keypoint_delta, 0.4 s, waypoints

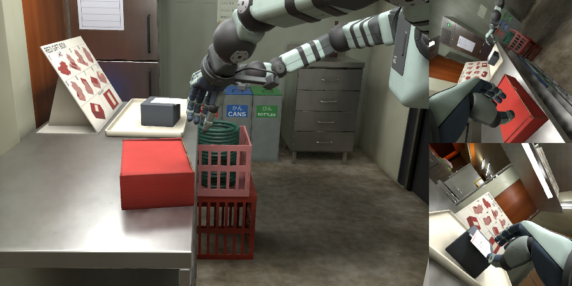R -50 272 1389, -66 74 8, -74 -67 8, 26, tips 13 20 104, 17 59 106, 4 59 105, -11 60 102. L -16 221 798, -22 97 3, 23 9 -97, 27, tips 13 -20 104, 18 -59 106, 3 -59 105, -11 -60 102. Base. Camera 1244, 1 31 95, 100 -2 0

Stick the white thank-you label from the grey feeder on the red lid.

R480534503t500500500i500500500 L500500500501500496499500505t500500500i500500500m500500500r500500500 B500500500
